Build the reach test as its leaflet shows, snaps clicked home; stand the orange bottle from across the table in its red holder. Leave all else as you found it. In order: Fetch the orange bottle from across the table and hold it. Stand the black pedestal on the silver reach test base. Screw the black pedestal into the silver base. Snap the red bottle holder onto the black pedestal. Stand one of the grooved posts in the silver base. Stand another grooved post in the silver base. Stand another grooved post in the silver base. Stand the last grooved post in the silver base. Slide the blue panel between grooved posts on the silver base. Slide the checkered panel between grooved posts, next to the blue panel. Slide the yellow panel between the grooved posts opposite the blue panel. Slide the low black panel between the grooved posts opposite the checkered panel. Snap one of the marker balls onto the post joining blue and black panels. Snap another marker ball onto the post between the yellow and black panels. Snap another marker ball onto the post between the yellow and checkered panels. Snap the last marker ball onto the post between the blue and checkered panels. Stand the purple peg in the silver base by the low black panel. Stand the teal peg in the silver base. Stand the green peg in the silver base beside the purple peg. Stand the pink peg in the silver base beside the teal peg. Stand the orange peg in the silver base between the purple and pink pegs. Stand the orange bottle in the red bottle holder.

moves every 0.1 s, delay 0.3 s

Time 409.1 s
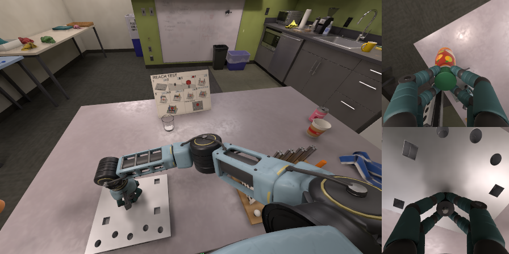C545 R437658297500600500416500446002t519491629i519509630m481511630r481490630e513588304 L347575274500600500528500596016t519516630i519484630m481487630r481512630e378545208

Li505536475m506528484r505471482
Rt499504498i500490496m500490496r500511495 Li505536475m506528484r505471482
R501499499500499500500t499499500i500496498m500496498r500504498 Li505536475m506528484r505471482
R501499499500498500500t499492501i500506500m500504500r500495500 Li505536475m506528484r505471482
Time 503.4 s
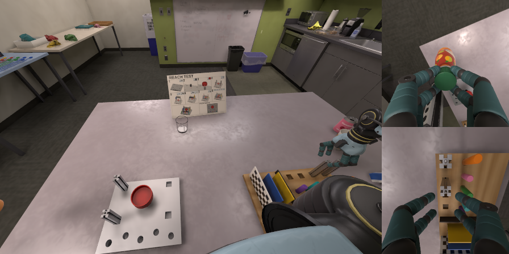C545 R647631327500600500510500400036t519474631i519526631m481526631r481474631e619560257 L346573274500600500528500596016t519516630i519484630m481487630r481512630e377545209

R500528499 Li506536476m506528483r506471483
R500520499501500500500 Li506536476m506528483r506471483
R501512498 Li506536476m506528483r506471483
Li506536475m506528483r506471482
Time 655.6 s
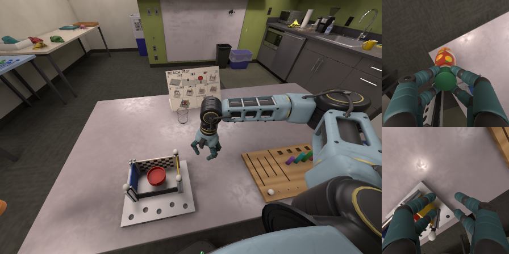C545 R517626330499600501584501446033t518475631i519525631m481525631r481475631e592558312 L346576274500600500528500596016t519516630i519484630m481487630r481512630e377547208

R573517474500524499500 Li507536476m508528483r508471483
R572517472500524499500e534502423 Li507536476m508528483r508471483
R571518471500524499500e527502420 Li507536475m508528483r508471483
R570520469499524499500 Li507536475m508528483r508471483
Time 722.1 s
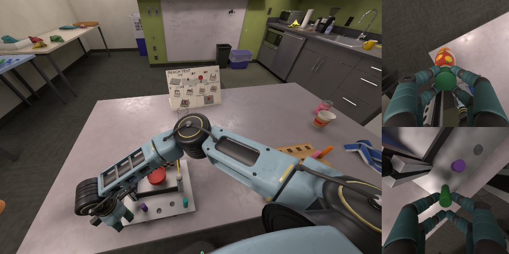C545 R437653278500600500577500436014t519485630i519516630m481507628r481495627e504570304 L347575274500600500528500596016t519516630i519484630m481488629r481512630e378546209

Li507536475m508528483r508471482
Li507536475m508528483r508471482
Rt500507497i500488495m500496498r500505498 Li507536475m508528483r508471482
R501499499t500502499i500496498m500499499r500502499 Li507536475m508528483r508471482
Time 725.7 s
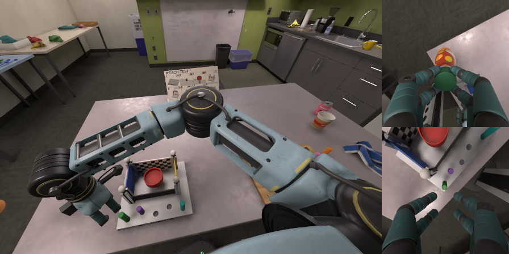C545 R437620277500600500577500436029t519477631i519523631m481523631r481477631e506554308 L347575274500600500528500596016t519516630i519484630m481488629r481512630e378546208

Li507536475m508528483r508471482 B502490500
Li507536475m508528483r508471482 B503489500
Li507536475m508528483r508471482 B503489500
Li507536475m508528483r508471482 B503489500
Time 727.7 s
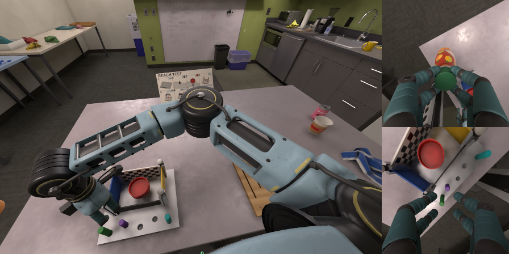C545 R437621277500600500577500436029t519477631i519523631m481523631r481477631e506554308 L347575274500600500528500596016t519516630i519484630m481488629r481512630e378546209

Li507536475m508528483r508471482
Li507536475m508528483r508471482
Li507536475m508528483r508471482
Li507536475m508528483r508471482
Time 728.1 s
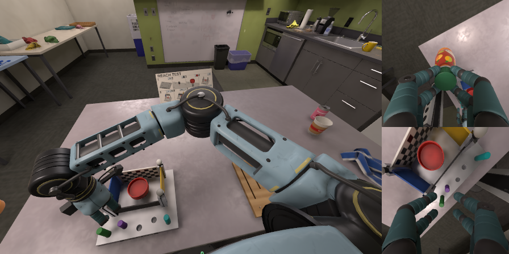C545 R437620277500600500577500436029t519477631i519523631m481523631r481477631e506554308 L347575274500600500528500596016t519516630i519484630m481488629r481512630e378546208

Li507536475m508528483r508471482
Li507536476m508528484r508471483
Li507536476m508528484r508471483
R502499499 Li507536475m508528483r508471482
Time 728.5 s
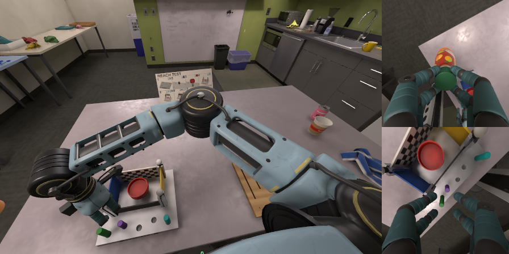C545 R437621278500600500577500436029t519477631i519523631m481523631r481477631e507554308 L347575274500600500528500596016t519516630i519484630m481488629r481512630e378546209

Li507536475m508528483r508471482
Li507536475m508528483r508471482
Li507536475m508528483r508471482
Li507536475m508528483r508471482
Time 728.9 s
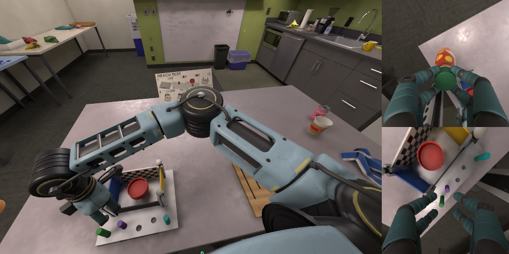C545 R437621277500600500577500436029t519477631i519523631m481523631r481477631e507554308 L347575274500600500528500596016t519516630i519484630m481488629r481512630e378546209

Li507536475m508528483r508471482
Li507536475m508528483r508471482
R505495501 Li507536475m508528483r508471482
R509488504 Li507536476m508528484r508471483
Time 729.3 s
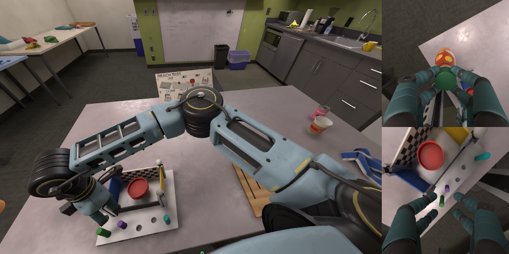C545 R437620277500600500577500436029t519477631i519523631m481523631r481477631e507554308 L347575274500600500528500596016t519516630i519484630m481488629r481512630e378546209

R519482510500501500500 Li507536476m508528484r508471483
R531481518500503500500 Li507536475m508528483r508471482
R545484526500504500500 Li507536475m508528483r508471482
R556488533500505500500 Li507536475m508528483r508471482
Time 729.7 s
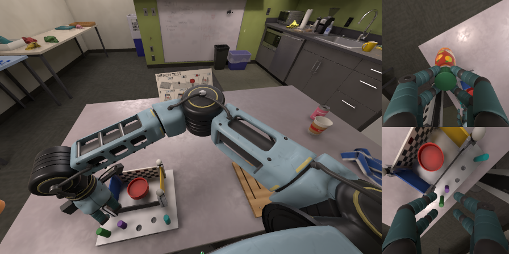C545 R438619278500600500577500436029t519477631i519523631m481523631r481477631e508553309 L347575274500600500528500596016t519516630i519484630m481488629r481512630e378546209

R564493536500505500500 Li507536475m508528483r508471482
R569497537500505499500 Li507536476m508528484r508471483
R571500536500505499500 Li507536476m508528484r508471483
R572502535500505499500 Li507536475m508528483r508471482
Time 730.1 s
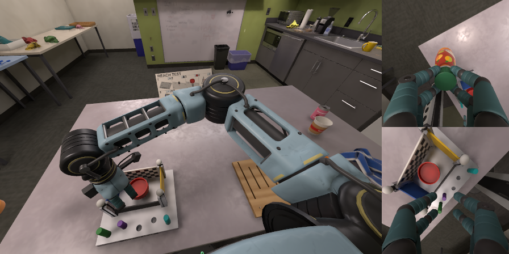C545 R450614286499600500574501433029t519477631i519523632m481523631r481477631e519550316 L347575274500600500528500596016t519516630i519484630m481488629r481512630e378546209

R573504534500505499500 Li507536475m508528483r508471482
R574505533500505499500 Li507536475m508528483r508471482
R575505532500506499500 Li507536476m508528484r508471483
R575505531500506498500 Li507536476m508528484r508471483
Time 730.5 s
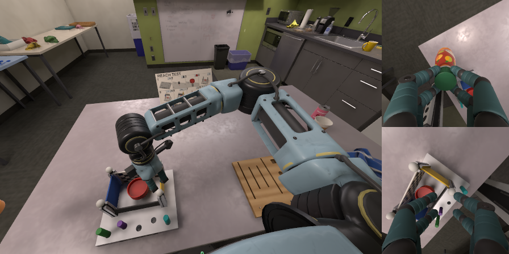C545 R471614298499600500571501429029t519477631i519523632m481523631r481477631e541549323 L347575274500600500528500596016t519516630i519484630m481488629r481512630e378546209

R575505530500506498500e578507480 Li507536475m508528483r508471482
R575505528500505498500e577506472 Li507536475m508528483r508471482
R576506527499505499500 Li507536475m508528483r508471482
R577506525500505499500 Li507536476m508528484r508471483
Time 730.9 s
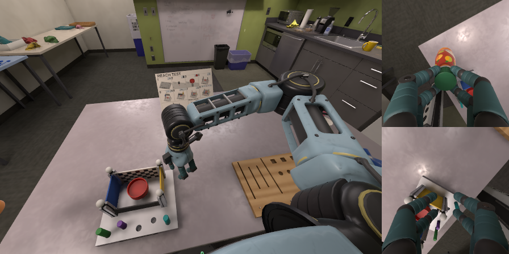C545 R496616309499600500566501425029t519477631i519523632m481523631r481477631e572552321 L346575274500600500528500596016t519516630i519484630m481488629r481512630e377546208

R578505524500506499500 Li507536476m508528484r508471483
R578505522500506499500 Li507536475m508528483r508471482
R579506521500506499500 Li507536475m508528483r508471482
R579506520500505499500 Li507536475m508528483r508471482
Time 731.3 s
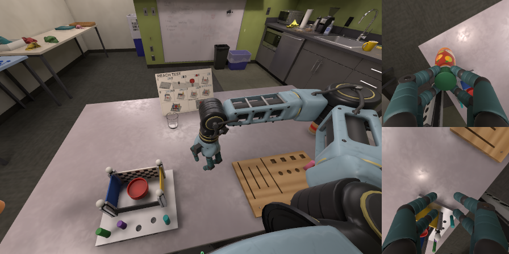C545 R515617317499600500562501422029t519477631i519523632m481523631r481477631e590554313 L346575274500600500528500596016t519516630i519484630m481488629r481512630e377546208

R579506519500505499500 Li507536476m508528484r508471483
R580505518500505498500 Li507536476m508528484r508471483
R580505516500505498500e523513444 Li507536475m508528483r508471482
R581505514500506498500 Li507536475m508528483r508471482
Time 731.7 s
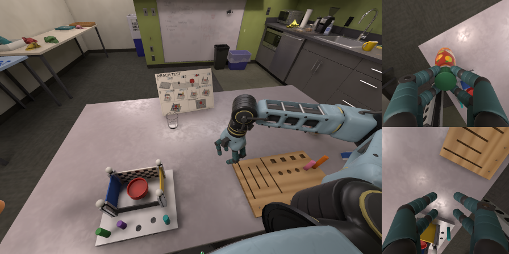C545 R538619324498600500557501418029t519477631i519523632m481523631r481477631e608558295 L346575274500600500528500596016t519516630i519484630m481488629r481512630e377546209

R580506513500506499500 Li507536475m508528483r508471482
R581506511500506499500 Li507536476m508528484r508471483
R581506510500505499500e506506464 Li507536476m508528484r508471483
R581506509500505499500e504506469 Li507536475m508528483r508471482
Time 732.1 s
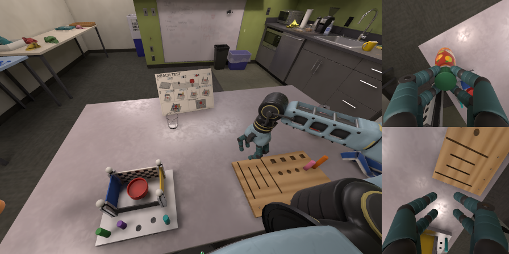C545 R562620329499600500553500415029t519477631i519523632m481523631r481477631e616562277 L346575274500600500528500596016t519516630i519484630m481488629r481512630e377546209

R581505507500505499500e502507475 Li507536475m508528483r508471482
R581505506500506499500 Li507536476m508528484r508471483
R582506504501506499500 Li507536476m508528484r508471483
R582506503501506499500e500502492 Li507536475m508528483r508471482
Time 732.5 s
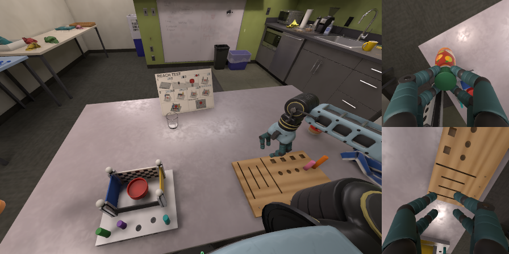C545 R589622333499600500547500412029t519477631i519523632m481523631r481477631e619565263 L346575274500600500528500596016t519516630i519484630m481488629r481512630e377546209

R582508502501505498500e500502496 Li507536475m508528483r508471482
R581510501500505498500 Li507536476m508528484r508471483
R579514499500505498500 Li507536476m508528484r508471483
R576517498500505499500 Li507536476m508528484r508471483
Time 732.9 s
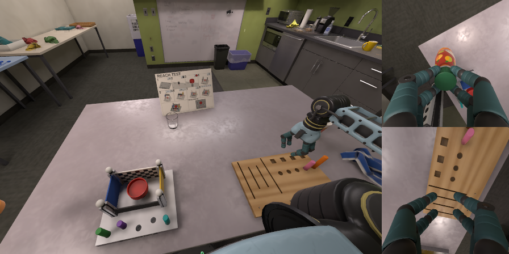C545 R610624335498600500542501409029t519477631i519523632m481523631r481477631e619566259 L346575274500600500528500596016t519516630i519484630m481488629r481512630e377546209

R567523497500505499500e499500514 Li507536475m508528483r508471482
R554528497e498504515 Li507536475m508528483r508471482
R536529497 Li507536476m508528484r508471483
R521526498501501498500 Li507536476m508528484r508471483
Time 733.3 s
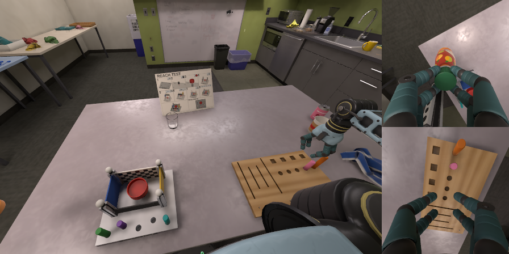C545 R633628335498600499538500407029t519477631i519523632m481523631r481477631e619566260 L346575274500600500528500596016t519516630i519484630m481488629r481512630e377546209

R510519498 Li507536476m508528484r508471483
R504512499 Li507536475m508528483r508471482
R502507499 Li507536475m508528483r508471482
Li507536476m508528484r508471483
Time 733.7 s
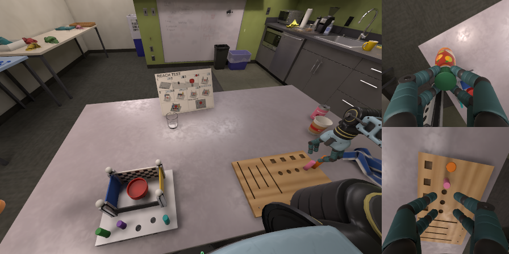C545 R644636335499600499535500406029t519477631i519523632m481523631r481477631e618567264 L346575274500600500528500596016t519516630i519484630m481488630r481512630e377546209

Li507536476m508528484r508471483
Li507536476m508528484r508471483
Li507536475m508528483r508471482
Li507536475m508528483r508471482
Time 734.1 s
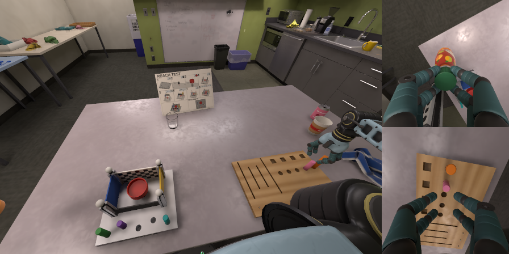C545 R645639335500600500535500406029t519477631i519523632m481523631r481477631e618567265 L346575274500600500528500596016t519516630i519484630m481488629r481512630e377546209

Li507536476m508528484r508471483
Li507536476m508528484r508471483
Li507536476m508528484r508471483
R499500498 Li507536475m508528483r508471482
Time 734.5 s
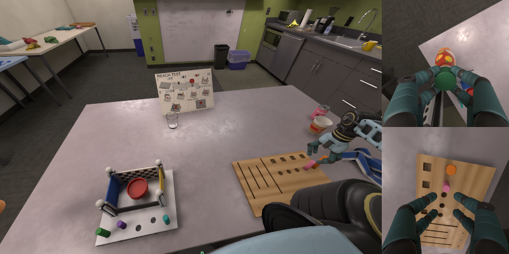C545 R645639335500600500535500406029t519477631i519523632m481523631r481477631e618567265 L346575274500600500528500596016t519516630i519484630m481488629r481512630e377546209

Li507536475m508528483r508471482
Li507536476m508528484r508471483
Li507536476m508528484r508471483
Li507536476m508528484r508471483
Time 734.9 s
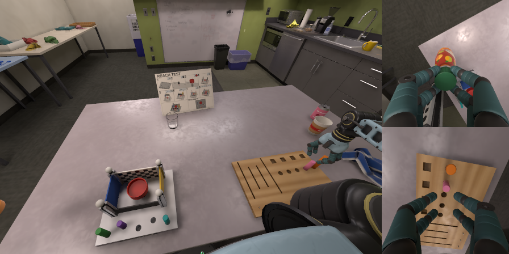C545 R645639335500600500535500406029t519477631i519523632m481523631r481477631e618567265 L346575274500600500528500596016t519516630i519484630m481488629r481512630e377546209

Li507536475m508528483r508471482
Li507536475m508528483r508471482
R500501499 Li507536476m508528484r508471483
R500507499 Li507536476m508528484r508471483
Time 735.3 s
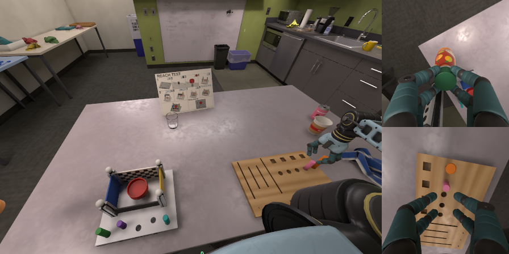C545 R644639335500600500535500406029t519477631i519523632m481523631r481477631e618567265 L346575274500600500528500596016t519516630i519484630m481488629r481512630e377546209

R501515498 Li507536476m508528484r508471483
R501525498 Li507536476m508528484r508471483
R501531497 Li507536476m508528484r508471483
R501532497 Li507536476m508528484r508471483
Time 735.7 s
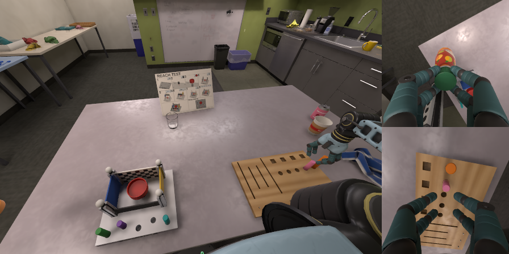C545 R644641335500600500535500406029t519477631i519523632m481523631r481477631e618567265 L346575274500600500528500596016t519516630i519484630m481488630r481512630e377546209

R501529498e498506510 Li507536475m508528483r508471482
R501522498e498506507 Li507536475m508528483r508471482
R501515499 Li507536476m508528484r508471483
Li507536476m508528484r508471483
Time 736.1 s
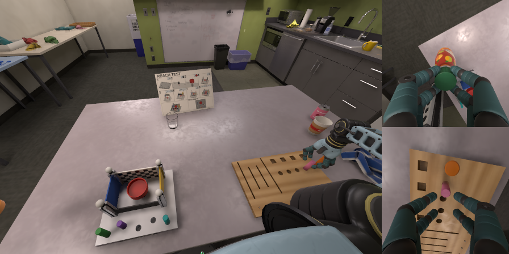C545 R644650334500600500535500406029t519477631i519523632m481523631r481477631e618568268 L346575274500600500528500596016t519516630i519484630m481488629r481512630e377546209

R501504499 Li507536476m508528484r508471483
Li507536475m508528483r508471482
Li507536476m508528484r508471483
Li507536476m508528484r508471483
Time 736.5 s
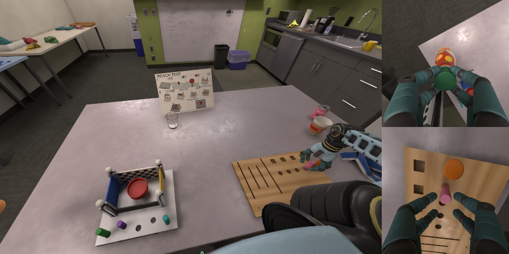C545 R645654334500600500535500406029t519477631i519523632m481523631r481477631e617569269 L346575274500600500528500596016t519516630i519484630m481488630r481512630e377546209

Li507536476m508528484r508471483
Rt500506500i500494500m500495500r500505500 Li507536476m508528484r508471483
Li507536476m508528484r508471483
Rt500506500i500494500m500495500r500505500 Li507536476m508528484r508471483
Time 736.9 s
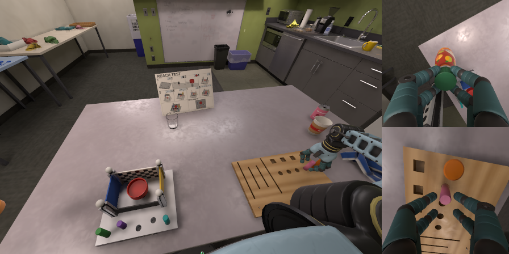C545 R645654334500600500535500406029t519477631i519523632m481523631r481477631e617569269 L346575274500600500528500596016t519516630i519484630m481488630r481512630e377546209

Rt500504500i500495500m500495500r500505500 Li507536476m508528484r508471483
Rt500504499i500494498m500495499r500505499 Li507536476m508528484r508471483
Rt500508497i500488495m500490496r500510496 Li507536476m508528484r508471483
R500498499t500510495i500484493m500487494r500513494 Li507536476m508528484r508471483
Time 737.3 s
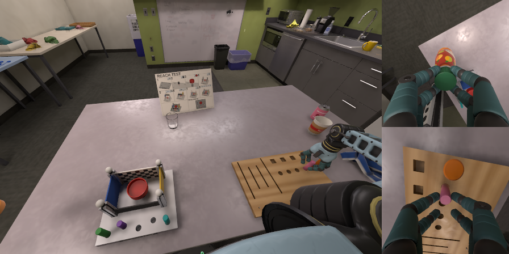C545 R645654334500600500535500406018t519483632i519517632m481518631r481482631e617569269 L346575274500600500528500596016t519516630i519484630m481488630r481512630e377546209

R500489499t500509496i500487494m500491496r500508496 Li507536476m508528484r508471483
R498479500t500508497i500487495m500496499r500503499 Li507536476m508528484r508471483
R491467501t500509497i500485494m500496499r500503499 Li507536476m508528484r508471483
R480461504m500496498r500504498 Li507536476m508528484r508471483
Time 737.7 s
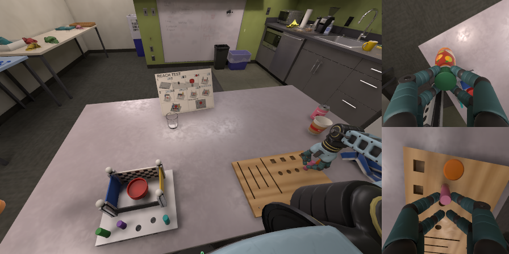C545 R645654334500600500535500406015t519485630i519516631m481507627r481493627e617569269 L346575274500600500528500596016t519516630i519484630m481488630r481512630e377546209

R463460507i500484494m500496498e503494487 Li507536476m508528484r508471483
R448463510t500510496m500496498e502496491 Li507536476m508528484r508471483
R436468512e501497496 Li507536476m508528484r508471483
R429473512e500498501 Li507536476m508528484r508471483
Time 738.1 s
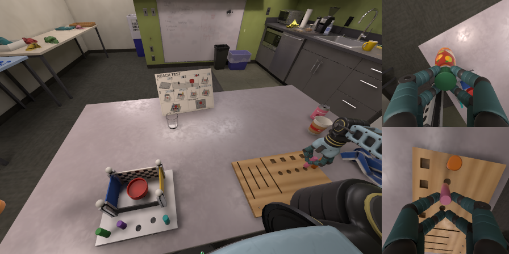C545 R641645335500600500535500406015t519485631i519516631m481506627r481493627e618567266 L346575274500600500528500596016t519516630i519484630m481488630r481512630e377546209

R425478510e499499507 Li507536476m508528484r508471483
R423481508 Li507536476m508528484r508471483
R423483506 Li507536476m508528484r508471483
R422485504 Li507536476m508528484r508471483
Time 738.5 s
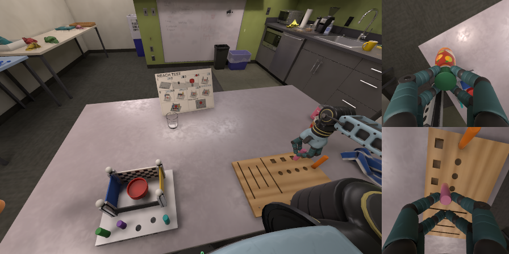C545 R619634339501600500535500406014t519485630i519516631m481506627r481493627e619566263 L346575274500600500528500596016t519516630i519484630m481488630r481512630e377546209

R422485502e497497522 Li507536475m508528483r508471482
R422486499e495497527 Li507536476m508528484r508471483
R422486496e494496529 Li507536476m508528484r508471483
R422486493e491494534 Li507536476m508528484r508471483
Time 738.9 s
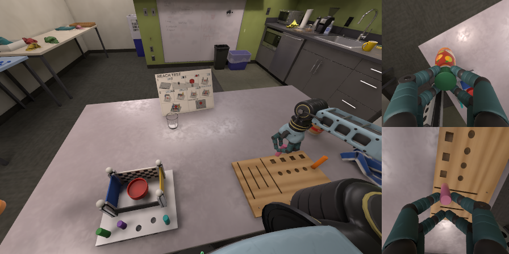C545 R596630341501600500535500406014t519485630i519516631m481506627r481493627e618565268 L346575274500600500528500596016t519516630i519484630m481488629r481512630e377546209

R422486490 Li507536476m508528484r508471483
R422485488 Li507536476m508528484r508471483
R423485485 Li507536476m508528484r508471483
R423486483 Li507536476m508528484r508471483
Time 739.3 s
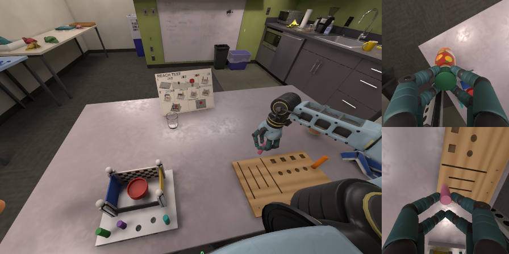C545 R572625340501600500535500406014t519485630i519516631m481506627r481493627e616563277 L346575274500600500528500596016t519516630i519484630m481488630r481512630e377546209

R424486479 Li507536476m508528484r508471483
R425486476 Li507536476m508528484r508471483
R426486473 Li507536476m508528484r508471483
R427486471e458482548 Li507536476m508528484r508471483
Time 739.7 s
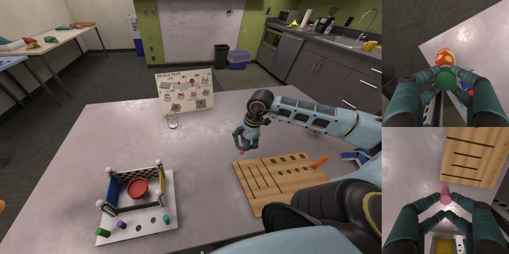C545 R548621336501600500535500406014t519485630i519516631m481506627r481493627e610560291 L346575274500600500528500596016t519516630i519484630m481488630r481512630e377546209

R428486468 Li507536476m508528484r508471483
R430485466 Li507536476m508528484r508471483
R431485463 Li507536476m508528484r508471483
R432485460 Li507536476m508528484r508471483
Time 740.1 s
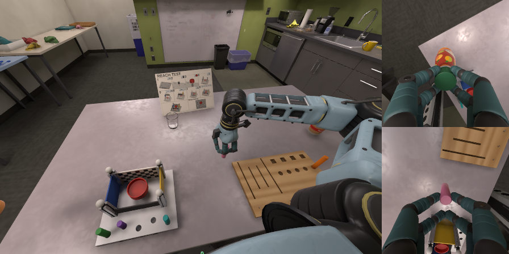C545 R526617328501600500535500406014t519485630i519516631m481506627r481493627e599555305 L346575274500600500528500596016t519516630i519484630m481488630r481512630e377546209

R434486458e434482532 Li507536476m508528484r508471483
R435486456e429480526 Li507536476m508528484r508471483
R437486454 Li507536476m508528484r508471483
R438486451 Li507536476m508528484r508471483
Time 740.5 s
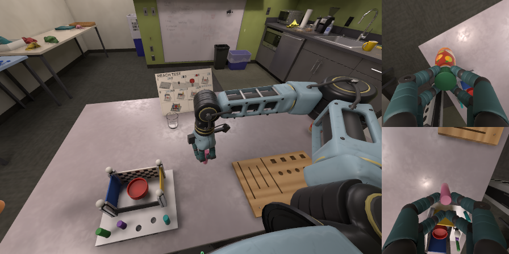C545 R505612316501600500535500406014t519485630i519516631m481506627r481493627e581549317 L346575274500600500528500596016t519516630i519484630m481488630r481512630e377546208

R439486449 Li507536476m508528484r508471483
R441487448 Li507536476m508528484r508471483
R442490446t500509497i500483493 Li507536476m508528484r508471483
R445497445 Li507536476m508528484r508471483
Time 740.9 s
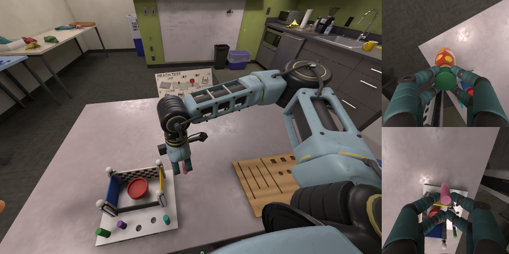C545 R488608305501600501535500406014t519485630i519516631m481506627r481493627e564545322 L346575274500600500528500596016t519516630i519484630m481488630r481512630e378546208

R449512446 Li507536476m508528484r508471483
R456529451 Li507536476m508528484r508471483
R466548461 Li507536476m508528484r508471483
R478562473 Li507536476m508528484r508471483
